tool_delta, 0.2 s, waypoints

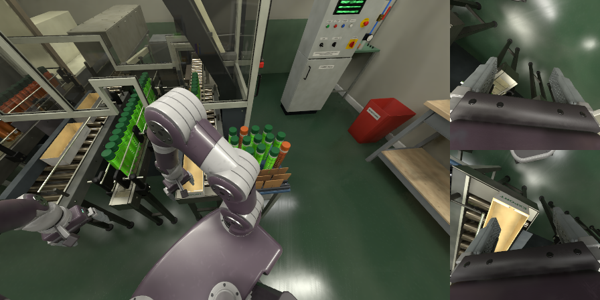R -194 655 280, 0 100 0, -71 0 -71, 94. L -483 598 106, 0 100 0, -71 0 -71, 94. Base. Head -45 52. Camera 907, 0 79 62, 100 0 0

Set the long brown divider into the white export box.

R501497500500500500500 L500500500500500500500 B500500500
